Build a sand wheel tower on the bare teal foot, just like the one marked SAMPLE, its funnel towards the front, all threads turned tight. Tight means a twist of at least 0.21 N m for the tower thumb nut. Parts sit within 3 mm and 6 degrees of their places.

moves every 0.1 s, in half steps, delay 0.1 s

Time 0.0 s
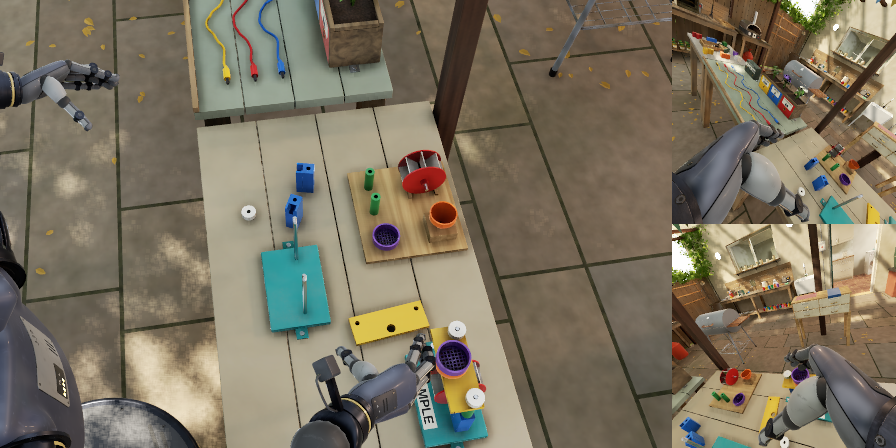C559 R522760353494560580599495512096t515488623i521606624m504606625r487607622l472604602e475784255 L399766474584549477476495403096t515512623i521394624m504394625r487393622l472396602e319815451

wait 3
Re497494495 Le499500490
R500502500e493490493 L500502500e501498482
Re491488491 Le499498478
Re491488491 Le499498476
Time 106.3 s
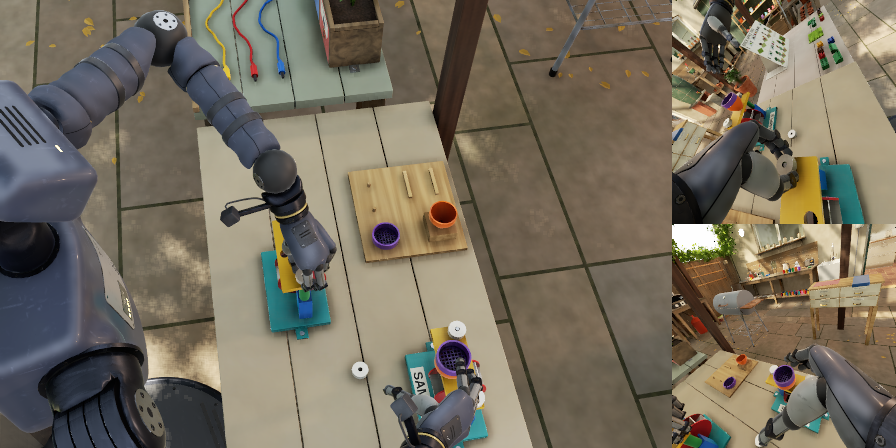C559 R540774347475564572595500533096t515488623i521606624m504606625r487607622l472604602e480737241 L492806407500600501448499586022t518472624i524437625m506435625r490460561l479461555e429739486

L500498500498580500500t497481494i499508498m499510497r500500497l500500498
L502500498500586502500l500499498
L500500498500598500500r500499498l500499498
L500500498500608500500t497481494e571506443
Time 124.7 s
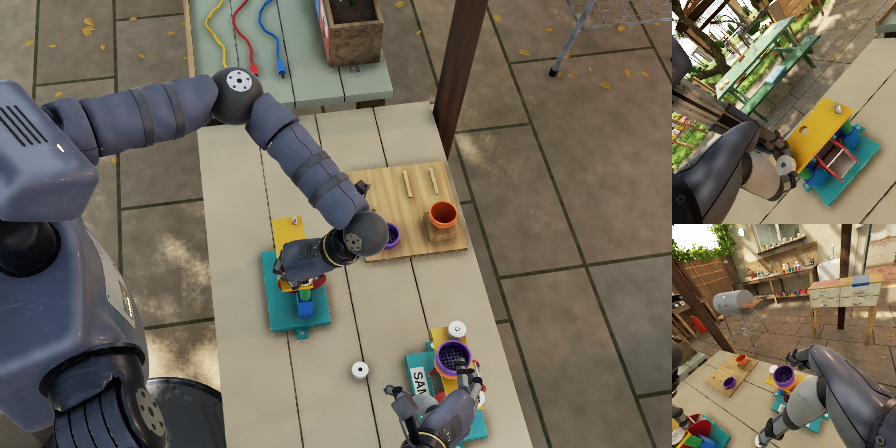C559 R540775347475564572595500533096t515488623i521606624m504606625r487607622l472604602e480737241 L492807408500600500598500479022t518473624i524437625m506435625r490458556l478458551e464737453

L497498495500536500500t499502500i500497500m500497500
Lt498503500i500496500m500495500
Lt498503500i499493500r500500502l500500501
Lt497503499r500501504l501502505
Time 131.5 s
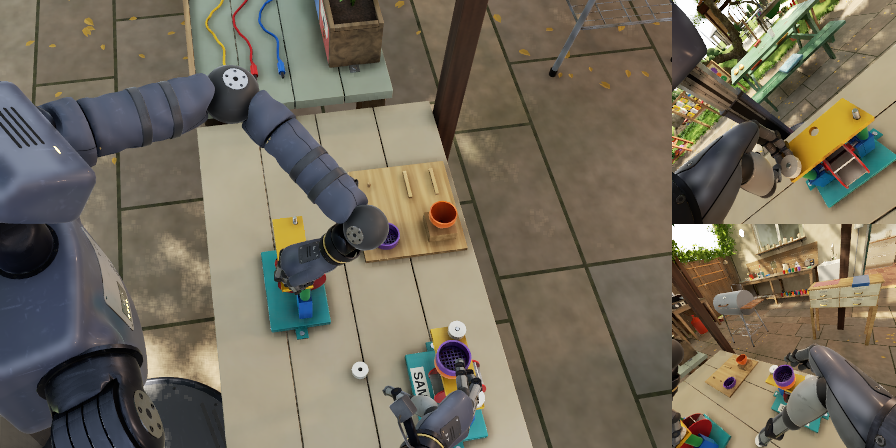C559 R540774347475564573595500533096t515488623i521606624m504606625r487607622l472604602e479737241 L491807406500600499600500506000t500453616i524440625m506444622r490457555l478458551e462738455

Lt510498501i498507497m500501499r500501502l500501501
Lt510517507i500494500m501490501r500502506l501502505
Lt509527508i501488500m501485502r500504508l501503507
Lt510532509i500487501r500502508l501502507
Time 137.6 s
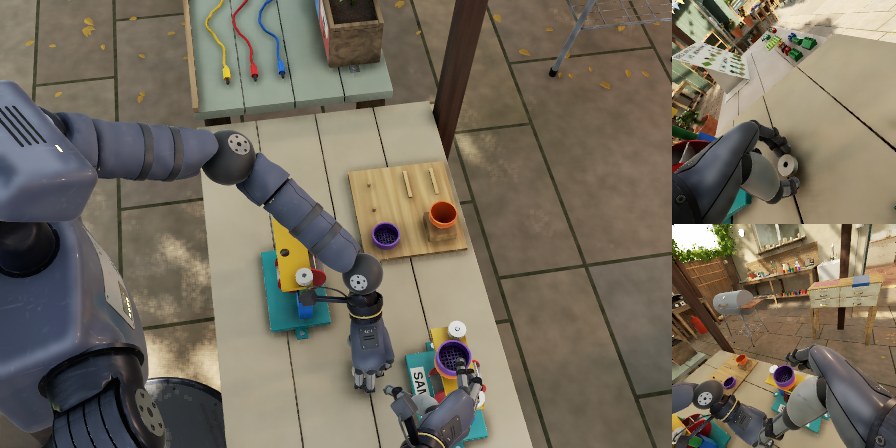C559 R540774347475564572595500533096t515488623i521606624m504606625r487607622l472604602e480737241 L519846377500600500483500599034t515478625i524430626m506428625r490460566l479461560e459762441

Lt500495500i500506500m500505500
Lt500495500i500506500m500505500
Lt500495500i500506500m500505500
Lt500497499i500502499m500501500
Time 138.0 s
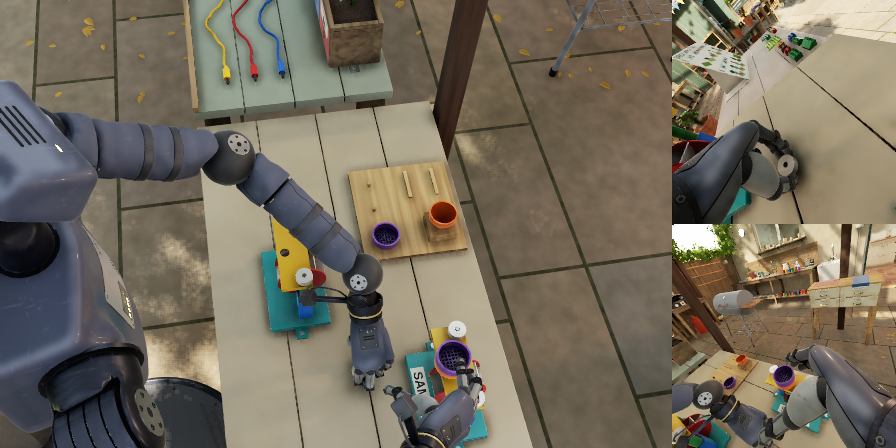C559 R540774347475564572595500533096t515488623i521606624m504606625r487607622l472604602e480737241 L519846377500600500483500599025t515474625i524436626m506434625r490460566l479461560e459762441

Lt501490497i499504498m500502498r500500499l500500499
Lt502484495i499507497m500505497r500500497l501500497
Lt502481494i498509497m499508497
Lt502483495i498510497r500500497l501499497
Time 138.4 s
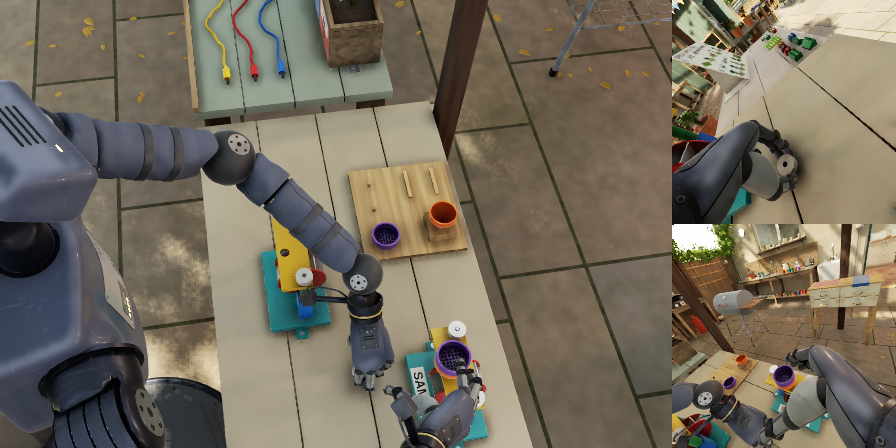C559 R540774347475564572595500533096t515488623i521606624m504606625r487607622l472604602e480737241 L519846377500600500483500599023t515472624i524436625m507434625r490460564l479461558e459762441

Lr500500497l501499497
hold
Lt501484495r500500497l500500498
hold
L504490503r500499497l500500498
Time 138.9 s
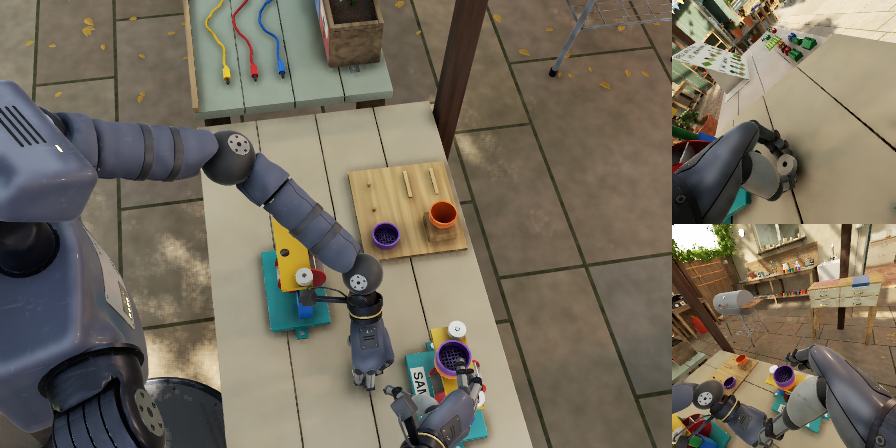C559 R540774347475564572595500533096t515488623i521606624m504606625r487607622l472604602e480737241 L519846377500600500483500599022t515472624i523436625m506434625r490460560l479460554e459763441

L507472505
L518456519500498500500
L533446541500494500500r500499498l500499499
L532440561500492500500
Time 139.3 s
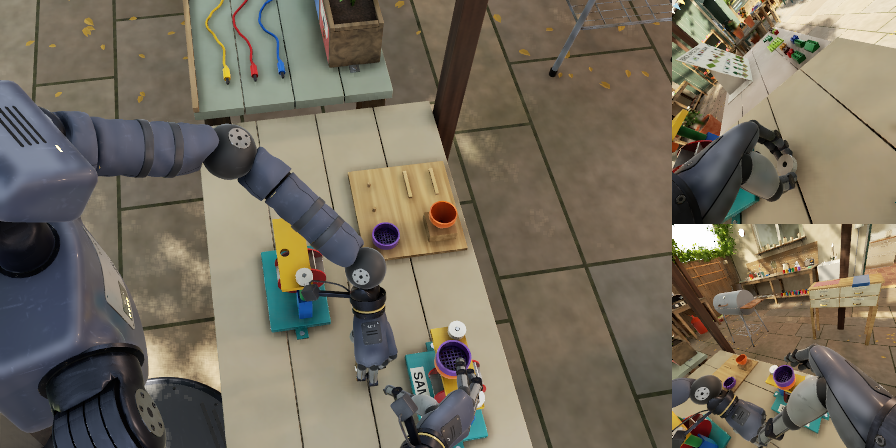C559 R540774347475564572595500533096t515488623i521606624m504606625r487607622l472604602e480737241 L521841379500600500483500598022t515472624i523436625m506434625r490459558l479460552e460760443

L520434576500492500500e492456559
L501434579500492500500r499499499l500499499e484452570
L488434581500492500500e473454575
L480438582500492502500e463458574
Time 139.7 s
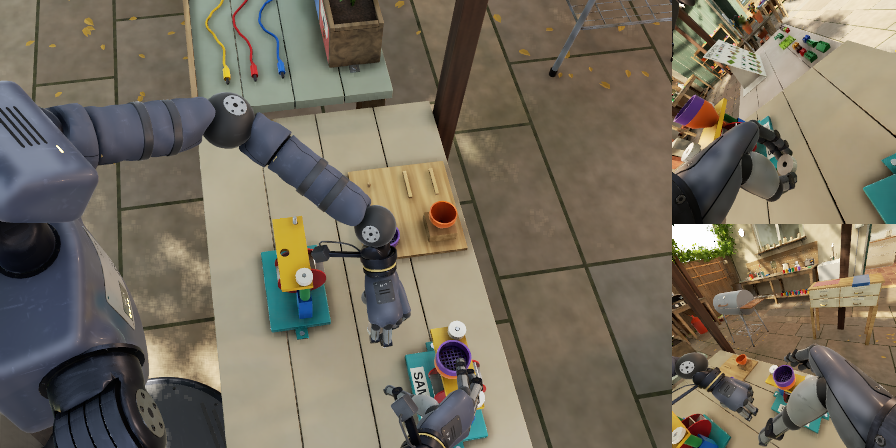C559 R540774347475564572595500533096t515488623i521606624m504606625r487607622l472604602e480737241 L525827394501600500477500597022t515472624i523436625m506434625r490458556l478459551e458751455

L474440581500494502500e455460572
L466442580500494500500e454460570
L460444579500494500500e444462569
L455446578500494502500e438466564
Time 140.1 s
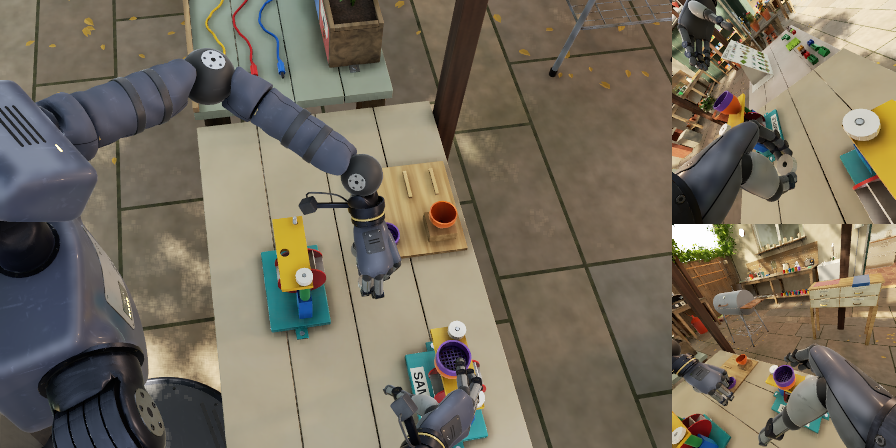C559 R540774347475564572595500533096t515488623i521606624m504606625r487607622l472604602e480737241 L520814411501600500472500596022t515472624i523436625m506434625r490458556l478458551e449742471

L449448576500494502500t500484495r500499500e433470559
L443454573500492502500e427466556
L436458570500492500500
L427468558500492500500
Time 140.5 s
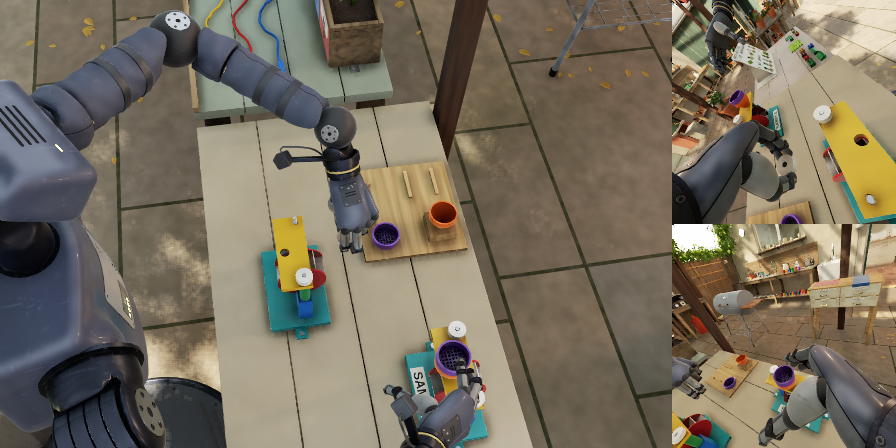C559 R540774347475564572595500533096t515488623i521606624m504606625r487607622l472604602e480737241 L509802428500600500467500594022t514472624i523436625m506434625r490457556l478458551e434734484

L421480545500492502500
L423496527500492502500
L434508509500494502500
L456512496500496502500
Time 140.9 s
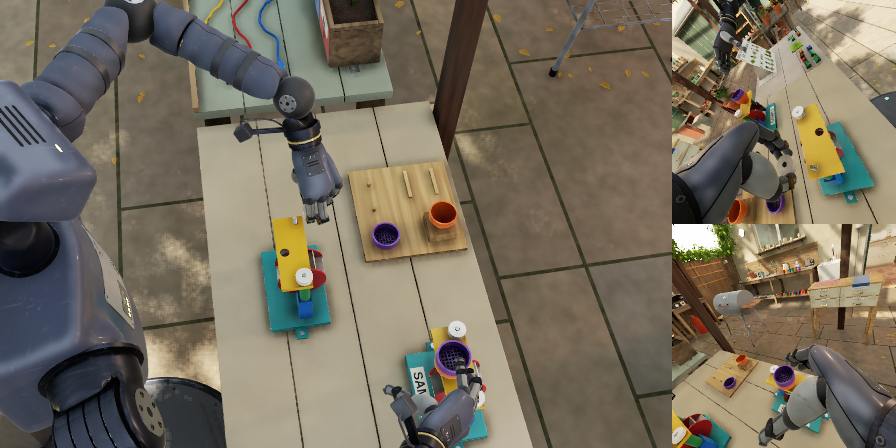C559 R540774347475564572594500533096t515488623i521606624m504606625r487607622l472604602e480737241 L492798438501600500461500592022t514472624i523436625m506434625r490457556l478458551e416731493

L482508495e487494504
hold
hold
hold
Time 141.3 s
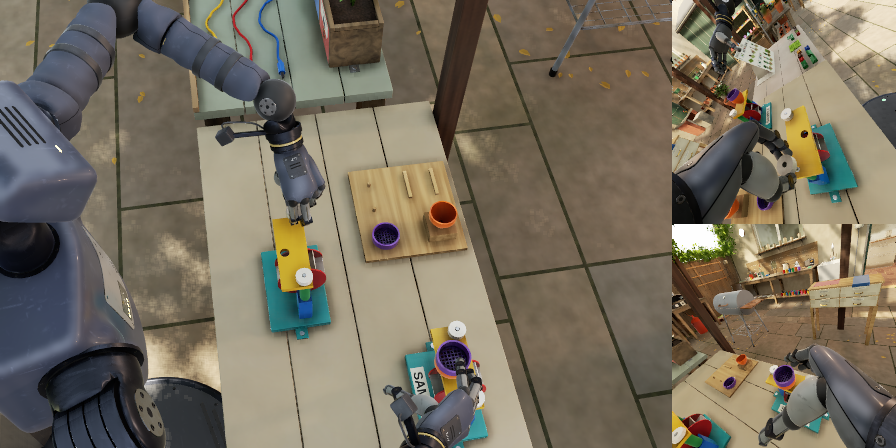C559 R540774347475564572595500533096t515488623i521606624m504606625r487607622l472604602e480737241 L487800437500600500459500591022t514472624i523436625m506434625r490457556l478458551e411730494

L500502500
L500506500
L500510500
L500510500
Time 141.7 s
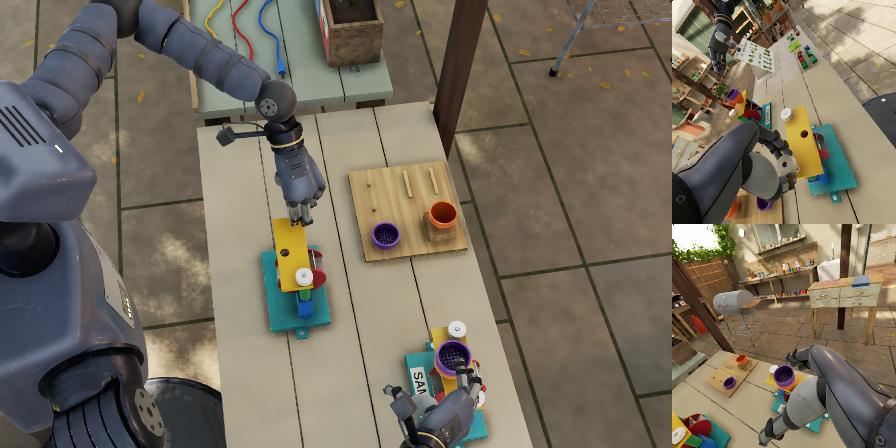C559 R540774347475564572595500533096t515488623i521606624m504606625r487607622l472604602e480737241 L487800437500600500459500591022t514472624i523436625m506434625r490457556l478458551e412731494

L500510500
L500508500
L498508500
L500508500
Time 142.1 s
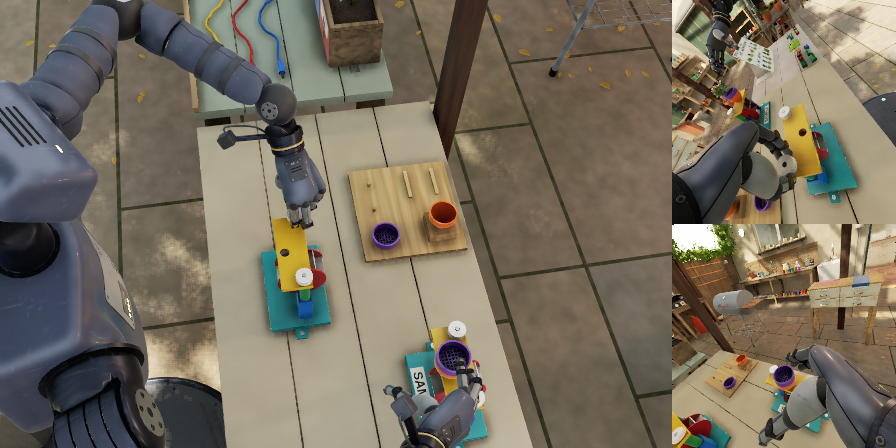C559 R540774347475564572595500533096t515488623i521606624m504606625r487607622l472604602e480737241 L487802437500600500459500591022t514472624i523436625m506434625r490457556l478458551e412732494

hold
Lt502484496m500508497
hold
hold
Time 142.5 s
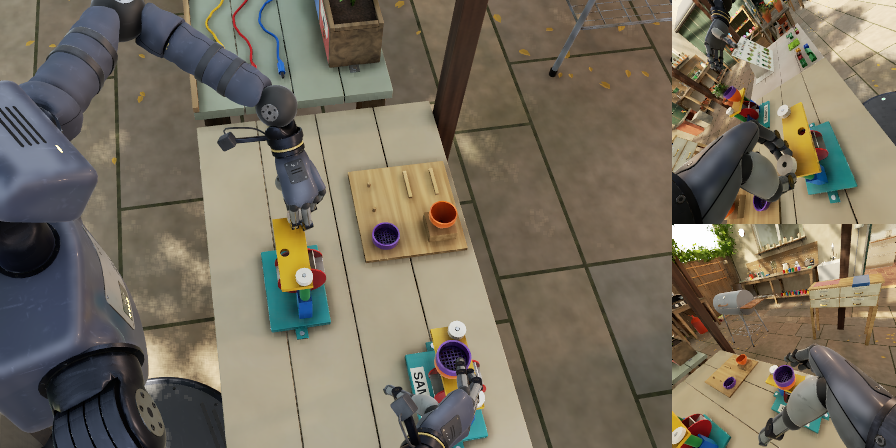C559 R540774347475564572595500533096t515488623i521606624m504606625r487607622l472604602e480737241 L487803437500600500459500591022t514472624i523436625m506434625r490457556l478458551e412732494

L498508500
L498516500
L500512500
hold
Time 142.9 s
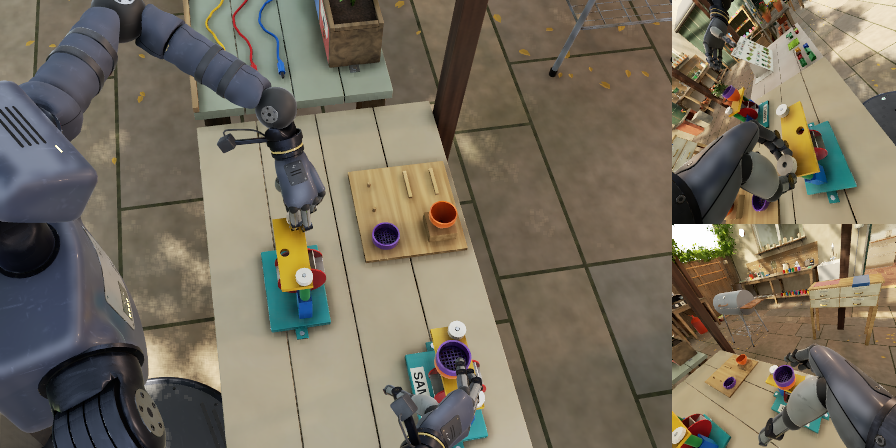C559 R540774347475564572595500533096t515488623i521606624m504606625r487607622l472604602e480737241 L487805437500600500459500591022t514473624i523437625m506435625r490457556l478458551e412733494

hold
L500504500500538500500t502481495m500508497
L500504502500578500500t502480494i499510497
L500502502500596500500e570512474
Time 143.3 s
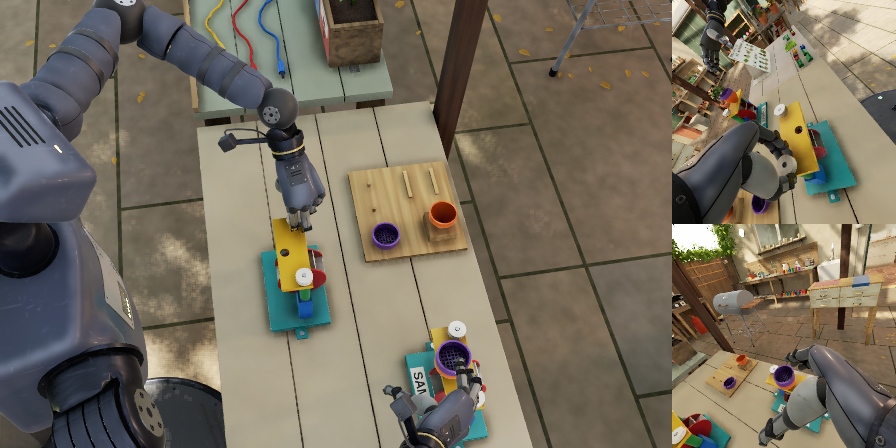C559 R540774347475564572595500533096t515488623i521606624m504606625r487607622l472604602e480737241 L487805437500600500469500595022t514473624i523437625m506435625r490457556l478458551e414734493

L500502500500598500500m500509496
L500504500500598502500
L500502500500598502500e583502455
L500502500500598500500
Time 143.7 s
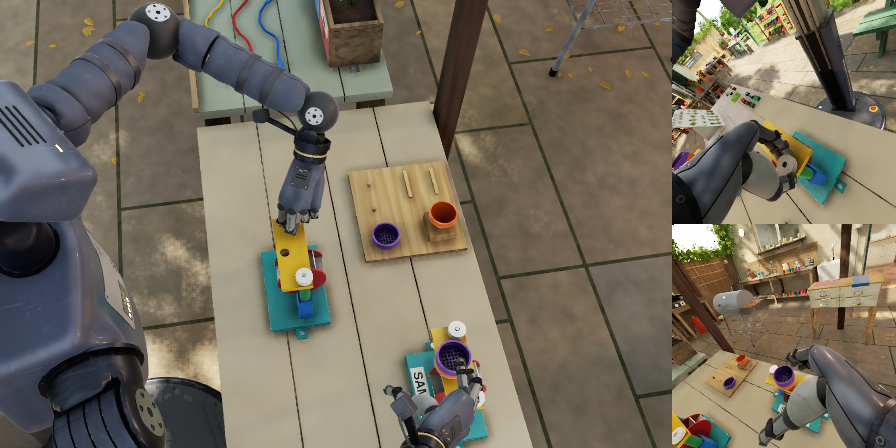C559 R540774347475564572595500533096t515488623i521606624m504606625r487607622l472604602e480737241 L487805438500600500538500592022t515473624i524437625m506435624r490457556l478458551e430736486

L500502500500598500500e565494457
L500502500500598500500
L500502500502598500500e552488459
L500502500502598500500
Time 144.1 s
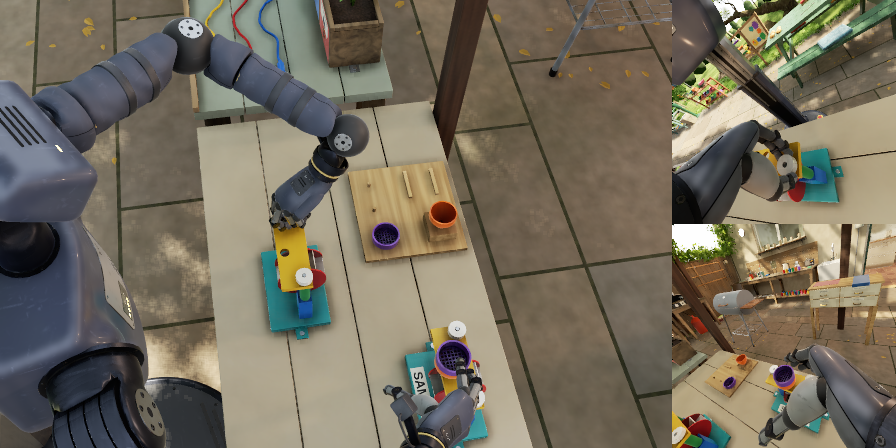C559 R540774347475564572595500533096t515488623i521606624m504606625r487607622l472604602e480737241 L487805438501600499590500544022t515473624i524437625m506435624r490457556l478458551e443735478

L500502500502598500500t500485496i499507498m500506498
L500502500500598500500t500495499i500503499m500502499e532478472
L500502500500584502500t500501500i500499500m500499500e527458478
L500502500502514502500t500502500i500498500m500498500
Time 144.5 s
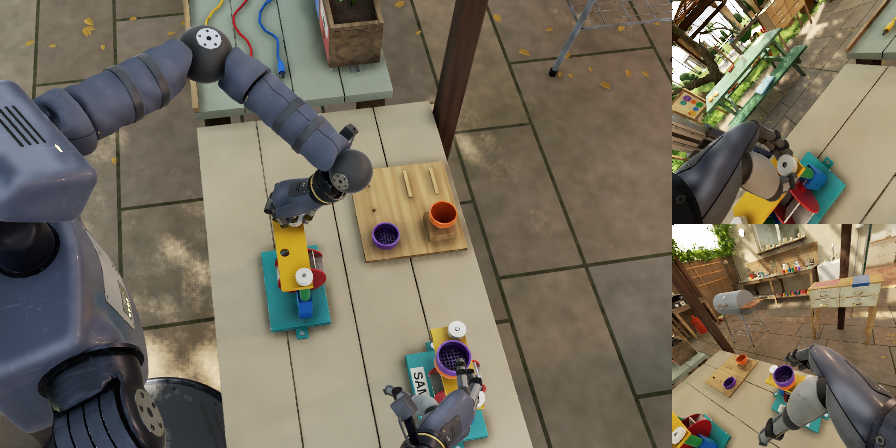C559 R540774347475564572595500533096t515488623i521606624m504606625r487607622l472604602e480737241 L487805438501600499597499474022t515473624i524437625m506435624r490457556l478458551e451732471

L500502500502440500500t500503500i500497500m500497500e491506509
L498502500500404500500t500504500i500496500m500496500
L498500500498396500500t500504500i499493500m500495501r500502504l500501504e469514530
L498500500498396500500t500502500m500497501r500501504l500501503
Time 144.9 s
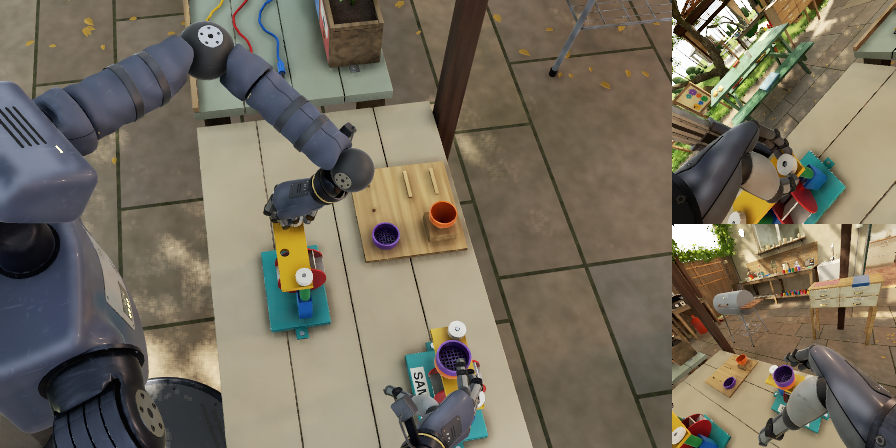C559 R540774347475564572595500533096t515488623i521606624m504606625r487607622l472604602e480737241 L487806438500600500600500499029t516476624i524433625m506432624r490457556l478458551e451731472

L500498500500396500500i500497500r500502507l501502506
L498498500500396500500l500501503
L498500500498396500500r500501505l500500503
L500500500498396500500r500500502l500500502e421504547
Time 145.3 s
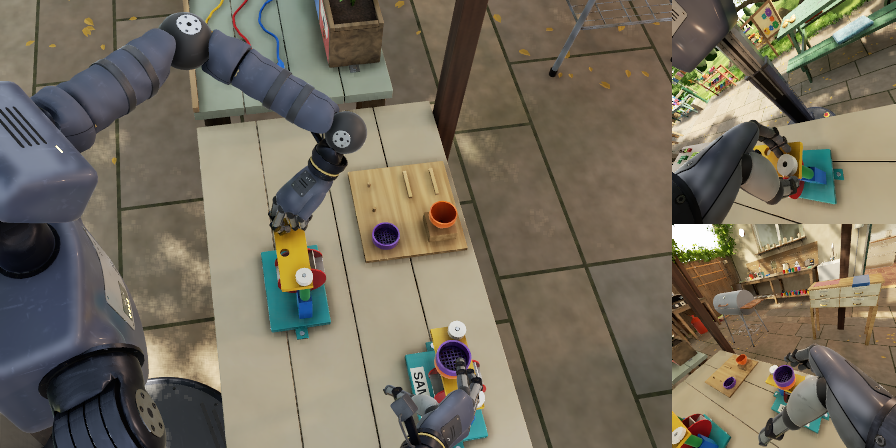C559 R540774347475564572595500533096t515488623i521606624m504606625r487607622l472604602e480737241 L487806437500600500572500569036t515479624i524428625m506428625r490460563l478461557e440734481

L500500500500396500500r500500502
L500498500500396500500e415488540
L498500498500398498500l501500501
L500498498500402498500
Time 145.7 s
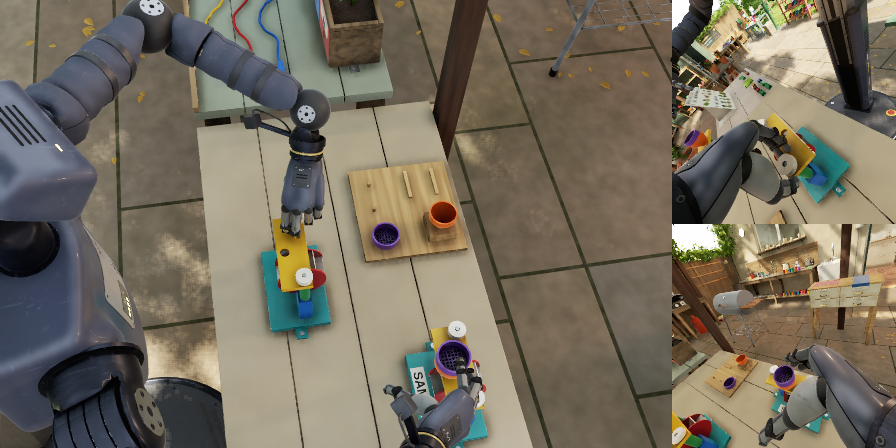C559 R540774347475564572595500533096t515488623i521606624m504606625r487607622l472604602e480737241 L487806438499600500502500600036t515479624i524428625m506428625r490460566l478461558e423734490

L500498500500410498500e445474518
L500500500500422500500
L500500498498432500500
L500500498498438500500
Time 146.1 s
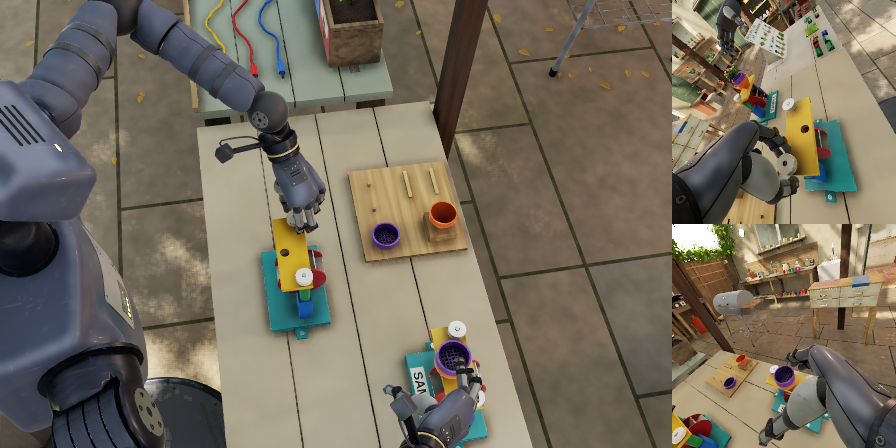C559 R540774347475564572594500533096t515488623i521606624m504606625r487607622l472604602e480737241 L487806438499600501439499580036t515479624i524428625m506428625r490460566l479460559e411729494

L498500498500438500500e479512503
L498500500500436500500
L500500500500434500500t500498500i500502500m500502500
L502498502500424500500t500495500i500510500m500505500
